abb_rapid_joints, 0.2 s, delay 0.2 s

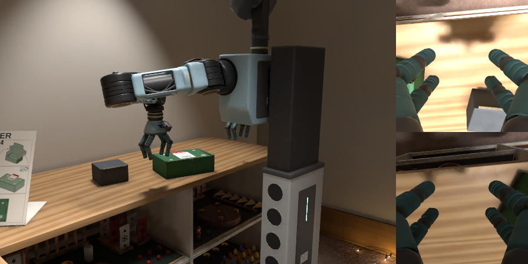R joints 76 73 -90 133 78 -83 -29, 349 -240 912, 0 0 -100, 0 100 0, 60, tips 19 -38 131, 19 38 131, -19 38 131, -19 -38 131. L joints 70 72 -86 133 76 -83 -30, 347 239 902, 0 0 -100, 0 100 0, 59, tips 19 38 131, 19 -38 131, -19 -37 131, -19 38 131. Torso joints 711. Base. Camera -724 1006 1230, 72 -67 -18, -68 -74 0
T_ROB_R: MoveAbsJ [76.3,72.8,-89.9,132.9,78.0,-83.3,-29.2], vmax, fine, tool0;
T_ROB_R: g_MoveTo 59.7;
T_ROB_R: Set_thumb [18.5,-38.0,131.0];
T_ROB_R: Set_index [18.6,37.9,130.8];
T_ROB_R: Set_middle [-18.6,38.1,130.9];
T_ROB_R: Set_ring [-18.6,-38.5,131.0];
T_ROB_L: MoveAbsJ [70.5,72.4,-85.7,132.6,76.0,-83.3,-29.6], vmax, fine, tool0;
T_ROB_L: g_MoveTo 58.9;
T_ROB_L: Set_thumb [18.6,37.5,130.8];
T_ROB_L: Set_index [18.6,-37.6,131.0];
T_ROB_L: Set_middle [-18.6,-37.4,131.3];
T_ROB_L: Set_ring [-18.6,37.7,131.1];
Set_torso [711.3];
Set_base [0.0,0.0,0.0];

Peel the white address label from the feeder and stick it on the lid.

Stop;
